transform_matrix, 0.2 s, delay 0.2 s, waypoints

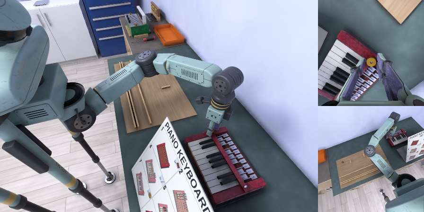R 730 -178 75, 0 0 -100, 78 62 0, 31. Base. Camera 436 -501 641, 16 66 -73, 96 -28 -4
matrix: -0.621 0.783 -0.001 0.730 0.783 0.621 0.000 -0.178 0.001 -0.001 -1.000 0.075; gripper: 0.031
base: 0.000 0.000 0.000

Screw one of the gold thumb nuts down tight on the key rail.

matrix: -0.990 0.141 -0.001 0.731 0.141 0.990 0.000 -0.177 0.001 0.000 -1.000 0.074
